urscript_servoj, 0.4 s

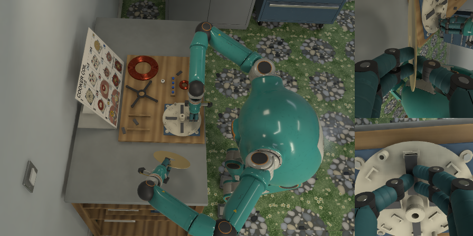R joints 116 60 -83 130 95 -79 -2, 366 -90 53, -2 1 -100, -12 99 1, 0, tips 0 -8 144, 12 7 146, -12 7 146. L joints 102 95 -75 99 -29 77 -86, 447 237 177, -21 -74 -64, -17 -62 77, 0, tips 0 8 145, 12 -6 146, -12 -6 146. Torso joints 385. Base. Camera 383 821 1552, 3 -51 -86, -99 -14 4
servoj([2.0245, 1.0409, -1.4523, 2.2632, 1.6574, -1.3794, -0.0324]) # right
rq_move(255) # right
set_thumb([0.000, -0.008, 0.144]) # right
set_index([0.012, 0.007, 0.146]) # right
set_middle([-0.012, 0.007, 0.146]) # right
servoj([1.7733, 1.6631, -1.3079, 1.7333, -0.4976, 1.3477, -1.4966]) # left
rq_move(255) # left
set_thumb([0.000, 0.008, 0.145]) # left
set_index([0.012, -0.006, 0.146]) # left
set_middle([-0.012, -0.006, 0.146]) # left
set_torso([0.385])
set_base([0.000, 0.000, 0.0000])

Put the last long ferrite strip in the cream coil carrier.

servoj([2.0477, 1.0394, -1.4825, 2.2615, 1.6563, -1.3581, -0.0320]) # right
set_thumb([0.000, -0.002, 0.141]) # right
set_index([0.012, 0.002, 0.144]) # right
set_middle([-0.012, 0.003, 0.144]) # right
servoj([1.7804, 1.6677, -1.3032, 1.7347, -0.4954, 1.3525, -1.4917]) # left
set_thumb([0.000, -0.006, 0.137]) # left
set_index([0.012, 0.000, 0.144]) # left
set_middle([-0.012, 0.001, 0.143]) # left
set_torso([0.383])
